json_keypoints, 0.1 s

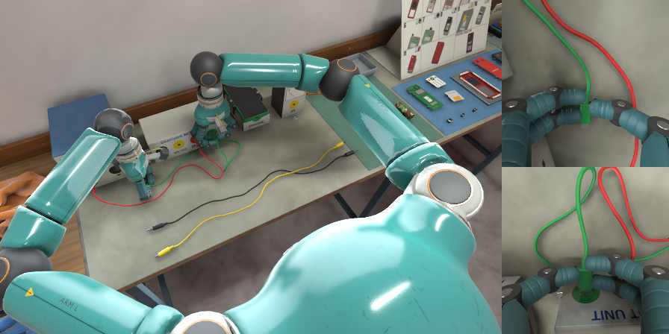R 551 -10 902, 1 2 -100, 10 99 2, 7, tips 0 -14 129, 12 7 131, -12 13 131. L 539 202 859, 0 -1 -100, -95 30 0, 4, tips 0 13 129, 12 -7 130, -12 -11 130. Base. Camera 48 191 1531, 49 -31 -82, -53 -85 0
{"right": {"points": [550.1, -12.3, 1022.5, 549.9, -23.9, 902.3, 552.6, 3.1, 902.7], "thumb": [0.0, -14.2, 129.2], "index": [11.5, 7.4, 130.5], "middle": [-11.5, 12.8, 130.8]}, "left": {"points": [539.2, 203.8, 979.0, 527.7, 206.0, 859.0, 551.0, 198.7, 859.1], "thumb": [0.0, 12.6, 129.0], "index": [11.5, -7.4, 129.7], "middle": [-11.5, -10.6, 130.3]}, "base": [0.0, 0.0, 0.000]}

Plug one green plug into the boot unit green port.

{"right": {"points": [551.2, -12.3, 1022.2, 551.7, -20.2, 902.1, 553.8, -0.3, 902.4], "thumb": [0.0, 4.6, 115.9], "index": [11.5, -7.8, 119.9], "middle": [-11.5, -4.3, 121.0]}, "left": {"points": [539.4, 204.2, 977.1, 529.7, 205.8, 857.1, 548.7, 199.8, 857.1], "thumb": [0.0, -5.3, 116.4], "index": [11.5, 5.7, 120.7], "middle": [-11.5, 6.6, 120.1]}, "base": [-0.1, 0.0, 0.000]}
